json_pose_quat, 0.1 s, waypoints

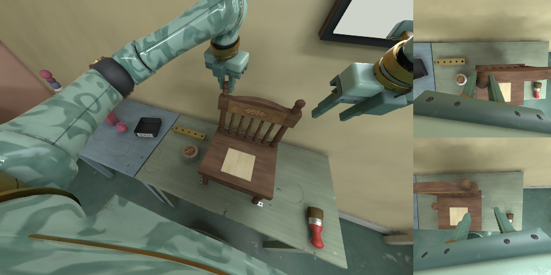R 468 -159 429, 33 7 -94, 20 -98 0, 52. L 550 113 392, 29 -7 -95, -25 -97 -1, 24. Base. Head 21 52. Camera 136 27 649, 58 22 -79, 36 -93 0
{"right": {"position": [0.468, -0.159, 0.429], "rotation": [0.017, -0.980, -0.101, -0.170], "gripper": 0.052}, "left": {"position": [0.550, 0.113, 0.392], "rotation": [0.015, 0.980, -0.127, 0.152], "gripper": 0.024}, "base": [0.000, 0.000, 0.000], "head": [0.366, 0.904]}

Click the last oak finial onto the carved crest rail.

{"left": {"position": [0.551, 0.112, 0.382], "gripper": 0.015}, "base": [0.000, 0.000, -0.001]}
